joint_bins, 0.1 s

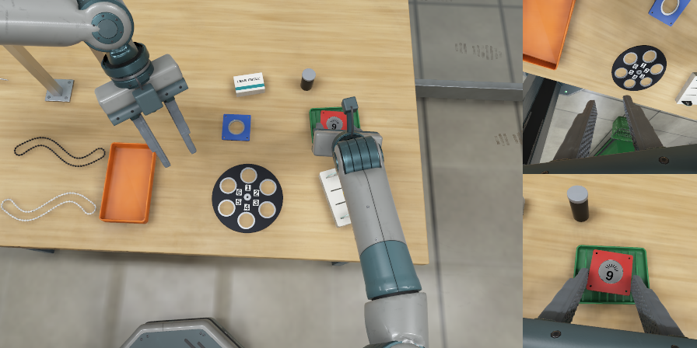R joints 77 -3 -88 46 -110 49 -165, 848 140 24, 45 35 -82, 61 -79 0, 66. L joints -48 128 35 102 143 -63 92, 543 304 198, -15 -46 -88, 95 -31 0, 41. Torso joints 725. Camera 450 27 882, 23 19 -96, 66 -75 1

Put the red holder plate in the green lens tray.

128 128 128 127 129 128 127 160 128 128 128 128 128 128 128 82 128
